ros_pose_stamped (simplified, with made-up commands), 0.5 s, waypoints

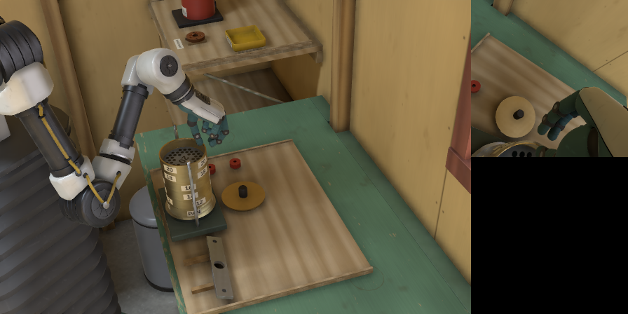R 339 -329 1014, -10 8 -99, 71 -69 -13, 12, tips 14 33 124, 24 59 126, 7 60 124, -10 43 56, -22 42 51. Base. Camera -495 -1131 1820, 61 52 -60, 61 -79 -7
pose: {position: {x: 0.3391, y: -0.3285, z: 1.0136}, orientation: {x: -0.919, y: -0.388, z: 0.033, w: 0.056}}
gripper: {position: 0.0118}
thumb: {thumb_x: 0.0145, thumb_y: 0.0330, thumb_z: 0.1245}
index: {index_x: 0.0243, index_y: 0.0592, index_z: 0.1256}
middle: {middle_x: 0.0070, middle_y: 0.0603, middle_z: 0.1245}
ring: {ring_x: -0.0101, ring_y: 0.0431, ring_z: 0.0559}
little: {little_x: -0.0221, little_y: 0.0419, little_z: 0.0508}
base: {forward: 0.0000, left: 0.0000, turn_left: 0.000}

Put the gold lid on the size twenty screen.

pose: {position: {x: 0.3665, y: -0.3477, z: 1.0138}, orientation: {x: -0.842, y: -0.536, z: 0.028, w: 0.047}}
gripper: {position: 0.0355}
thumb: {thumb_x: 0.0146, thumb_y: 0.0205, thumb_z: 0.1236}
index: {index_x: 0.0233, index_y: 0.0722, index_z: 0.1256}
middle: {middle_x: 0.0060, middle_y: 0.0721, middle_z: 0.1255}
ring: {ring_x: -0.0100, ring_y: 0.0404, ring_z: 0.0650}
little: {little_x: -0.0210, little_y: 0.0395, little_z: 0.0594}
base: {forward: 0.0000, left: 0.0001, turn_left: 0.000}
